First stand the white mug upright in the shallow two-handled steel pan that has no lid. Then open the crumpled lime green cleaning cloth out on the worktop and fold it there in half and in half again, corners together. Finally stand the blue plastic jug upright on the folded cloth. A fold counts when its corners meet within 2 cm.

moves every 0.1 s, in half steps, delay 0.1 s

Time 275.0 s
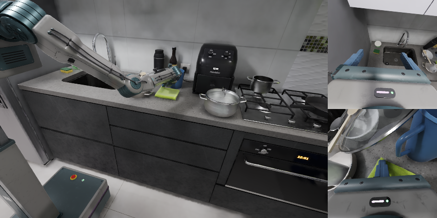C532 R506620524467570563593512535000e465577421 L264465527522558579596500473110e197447412

R507522496
hold
hold
hold
hold
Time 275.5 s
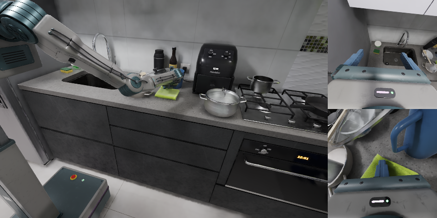C532 R508624523466570563593512535000e465576422 L264465527522558579596500473110e197447412

hold
R496498500
R489498502
R484498505
R482496504
R483496506
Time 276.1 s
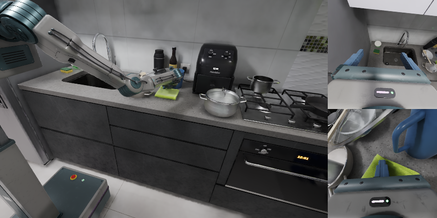C532 R507624524467570563593512535000e465577422 L264465527522558579596500473110e197447412

R483496506
R483498506
R484498505
R488498503
hold
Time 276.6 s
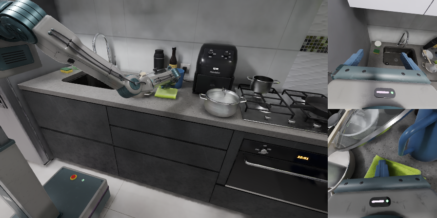C532 R504624525467570563593512535000e464579422 L264465527522558579596500473110e197447412

hold
R497496499
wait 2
R506496494
R514496492
R520496487
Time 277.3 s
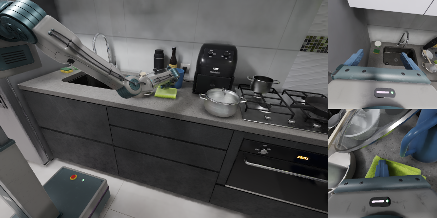C532 R503624526467570563593512535000e463579422 L264465527522558579596500473110e197447412

R523496488
R521492489
R517486489
R504478495
R490476499
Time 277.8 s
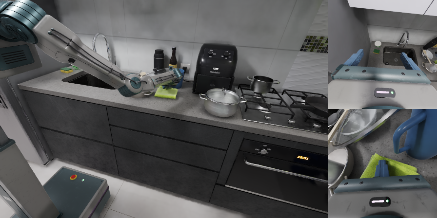C532 R507623524466570563593512535000e465577422 L264465527522558579596500473110e197447412

R485490502
R487508501
hold
R494510499
hold
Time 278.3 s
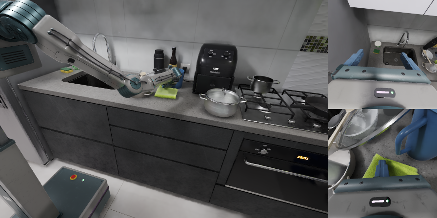C532 R506622524467570563593512535000e465578421 L264465526522558579596500473110e197447412

hold
hold
hold
R496496500
R492496503
R489498505
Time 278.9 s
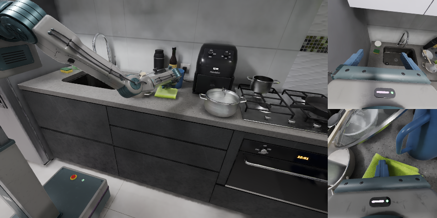C532 R505623524467570563593512535000e465578421 L264465527522558579596500473110e197447412

R489498505
R489498505
R489496505
R487496506
R487496506
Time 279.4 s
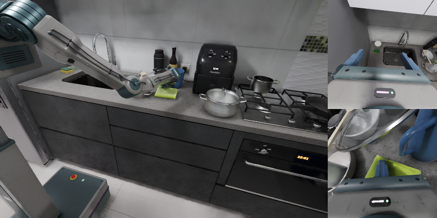C532 R504623525467570563593512535000e464579421 L264465527522558579596500473110e197447412

hold
hold
hold
hold
R494496499
R490496499
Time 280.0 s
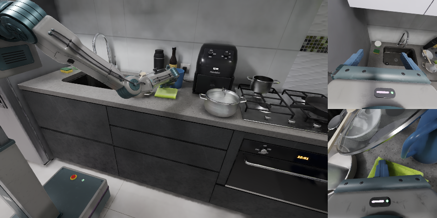C532 R502623526467570563593512535000e463579421 L264465527522558579596500473110e197447412

R488494500
R487494501
R487494501
R487496501
R487498501
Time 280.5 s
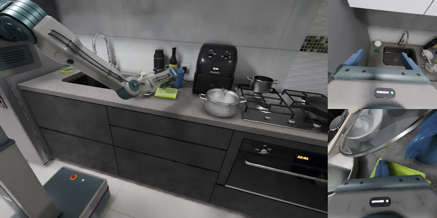C532 R500623527467570563593512535000e462580420 L264465527522558579596500473110e197447412

R487498501
R487498501
R487498501
hold
hold
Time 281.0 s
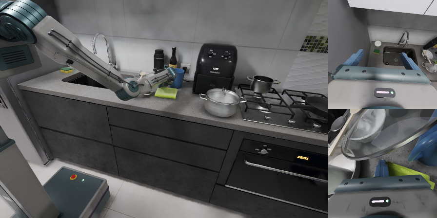C532 R498623527467570563593512535000e462581420 L264465527522558579596500473110e197447412

R496496498
hold
hold
hold
R499488494
R496482486
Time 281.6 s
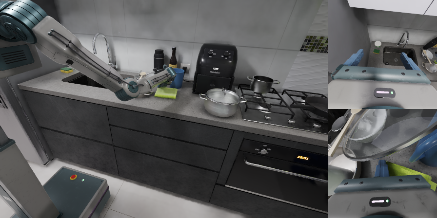C532 R497623527467570563593512535000e461582420 L264465527522558579596500473110e197447412

R497478473
R500480462499502498511
R511482458498510497500
R525482456497520492526
R538484460495530489500
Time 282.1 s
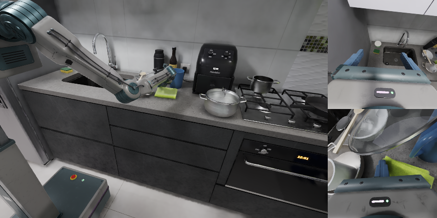C532 R497620523468570564593512534000e463582413 L264465527522558579596500473110e197447412

R549484462494538487534
R551486468494542487500
R552488474493544488504
R548492479491544489500
R546494483489542490500
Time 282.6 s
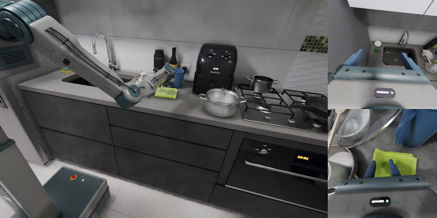C532 R507617515492575565600504507038e467580401 L264465526522558579596500473110e197447412

R538496488490534492500
R530498491492526495500
R517498494495516496500
R508496495499510498503
hold
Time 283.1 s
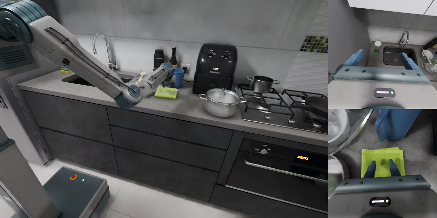C532 R514617513508579561599500488038e467580400 L264465527522558579596500473110e197447412

hold
R499496498500500500500
hold
hold
hold
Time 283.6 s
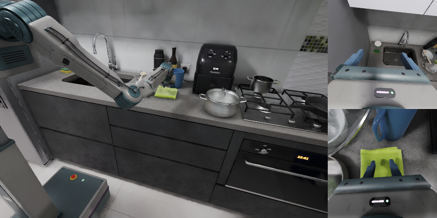C532 R514617513509579561599500486041e467580400 L264465526522558579596500473110e197447412

R497516499
R497532502
R497546502
R498546504
R498532501
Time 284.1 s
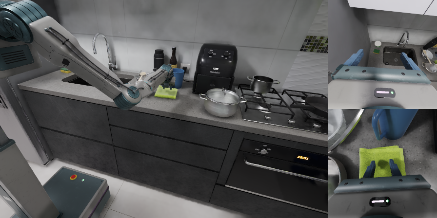C532 R514621514509579561599500486041e465582401 L264465526522558579596500473110e197447412

R499518503
R506504506500502500497
R514500510500506500500
R519498516500508500500
R524500520500510500496
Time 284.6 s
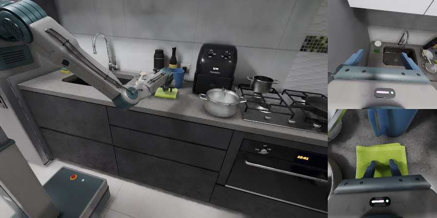C532 R515625515509579561599500485041e464583403 L264465526522558579596500473110e197447412

R524500520500510500500
R524498520500510500503
R523498518500510500500
R523498518499508498500
R516498514500506500500
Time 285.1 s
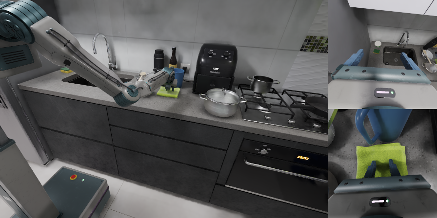C532 R520625519514579560598500478037e463583411 L264465527522558579596500473110e197447412

hold
R503500501500502500500
hold
hold
hold
hold
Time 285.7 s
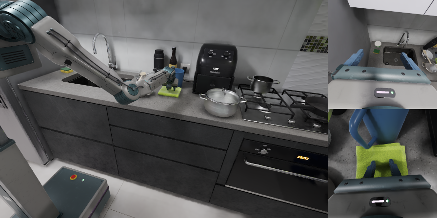C532 R521625520515579560597500476040e463582413 L264465527522558579596500473110e197447412

R500476496
R502448492500502500500
R514414482497508499500
R526390474496514500500
R541372475494522501500
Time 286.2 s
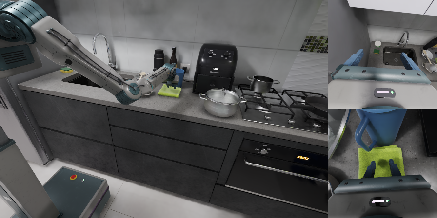C532 R523616519517579558596500473040e466579410 L264465527522558579596500473110e197447412

R552366484492530503500
R559368508492536503500
R566378534492542505500
R561404568492546505500
R554432594493546504500
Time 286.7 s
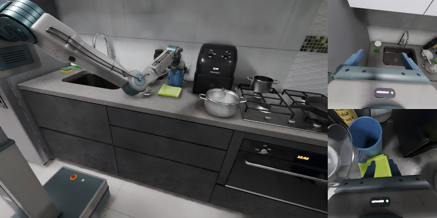C532 R534593520526582550588500453040e471572417 L264465526522558579596500473110e197447412

R536460600495538503500
R522480588496530500500
R508490559
hold
hold
